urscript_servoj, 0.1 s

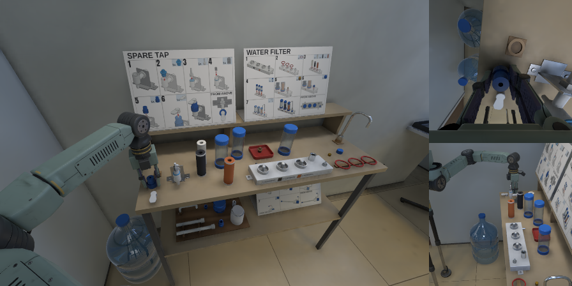R joints -59 98 85 96 82 94 -46, 744 102 25, -1 0 -100, 15 -99 0, 34. Torso joints 569. Base. Camera 242 -22 517, 80 -20 -57, -25 -97 0
servoj([-1.0370, 1.7071, 1.4839, 1.6687, 1.4233, 1.6475, -0.7969])
rq_move(184)
set_torso([0.569])
set_base([0.000, 0.000, 0.0000])

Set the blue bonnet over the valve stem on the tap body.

servoj([-1.0365, 1.7057, 1.4857, 1.6686, 1.4247, 1.6461, -0.7969])
rq_move(255)
